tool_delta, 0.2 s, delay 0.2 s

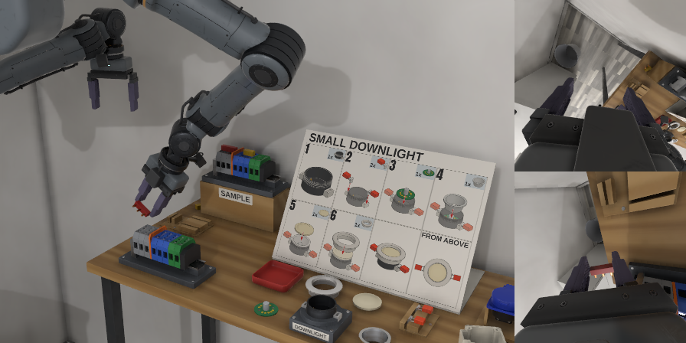R -256 620 1401, -48 86 20, 70 51 -50, 42. L -367 439 1623, 0 100 0, 98 0 -20, 94. Base. Camera 707, 0 36 93, 100 0 0

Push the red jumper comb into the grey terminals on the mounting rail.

R464493455548538500490 L500500500500500500500 B500500500
